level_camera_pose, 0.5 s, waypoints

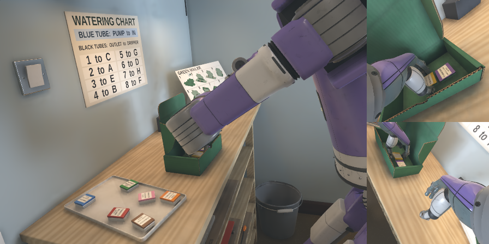R 139 336 1107, 9 100 1, -99 9 -14, 46, tips 15 16 125, 24 77 125, 6 77 125, -10 41 66. L 9 403 886, 1 100 0, 90 -1 -44, 31, tips 16 -24 124, 24 -69 125, 6 -70 125, -10 -43 56. Base. Camera 1241, -3 30 95, 99 11 0
R535584527509600501401509486046t500500500i500500500m500500500r500500500 L502601472501600500590499456031t500500500i500500500m500500500r500500500 B500500500

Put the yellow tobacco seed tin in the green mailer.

R535584527509600501401509486047i499501500m500501500 L502601472501600500590499457037t499504500i500496500m500496500r500501501 B500501500
